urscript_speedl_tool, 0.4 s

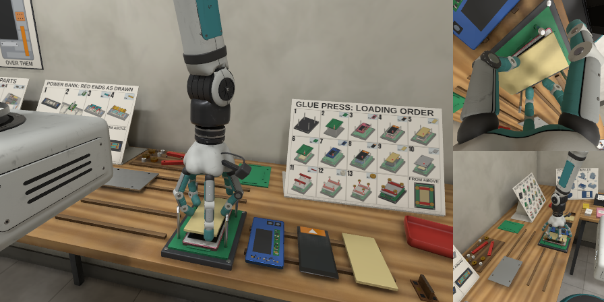R -27 294 489, -1 100 0, -98 0 22, 57, tips 0 -37 146, 90 -29 145, 20 31 146, -19 31 146, -90 -29 145. Base. Camera 361, 1 32 95, 100 -4 0

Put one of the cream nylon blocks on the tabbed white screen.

speedl(in_tool([-0.001, 0.001, 0.017, 0.00, 0.00, 0.00]), a=5)
rq_move(186)
set_thumb([0.000, 0.000, 0.000])
set_index([0.000, 0.000, 0.000])
set_middle([0.000, 0.000, 0.000])
set_ring([0.000, 0.000, 0.000])
set_little([0.000, 0.000, 0.000])
set_base([0.000, 0.000, 0.000])
